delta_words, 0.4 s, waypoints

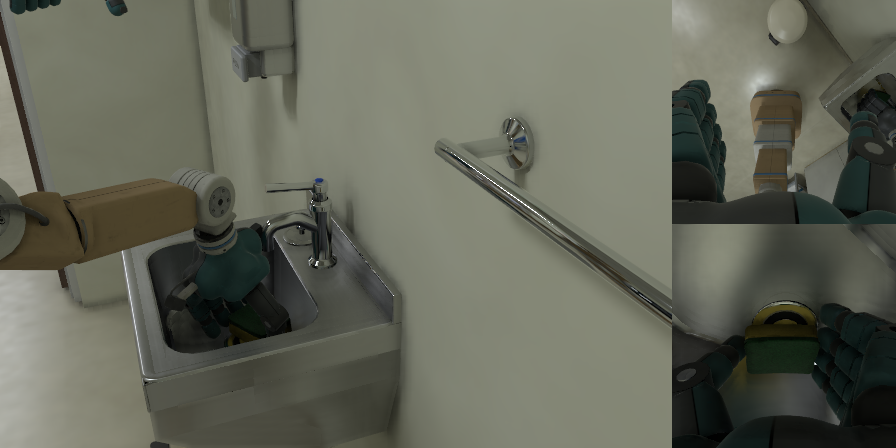R -159 656 918, 15 96 23, -76 -3 64, 81, tips 0 -57 181, 43 50 184, 14 50 184, -14 50 184, -43 50 184. L -472 197 1262, 0 100 0, 91 0 -42, 156, tips 0 97 180, 43 -93 183, 14 -93 183, -14 -93 183, -43 -93 183. Camera 1448, -1 46 89, 100 3 0

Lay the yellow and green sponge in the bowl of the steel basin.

R right 2 down 7 near 1 tipaway 0 open 26t500489500i500515500m500514500r500514500l500513500 L left 1 near 1 tipaway 0
